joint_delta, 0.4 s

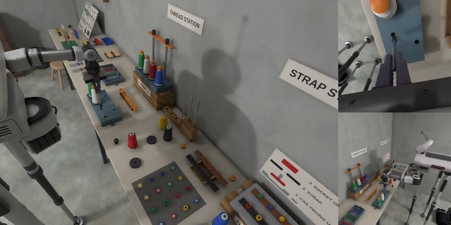R joints -109 106 88 112 74 86 -93, 521 356 184, 0 0 -100, 100 0 0, 7. Torso joints 662. Base. Camera 345 -571 830, 45 60 -67, 84 -54 8

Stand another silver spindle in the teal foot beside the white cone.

R497497504500504498505494 B500500500
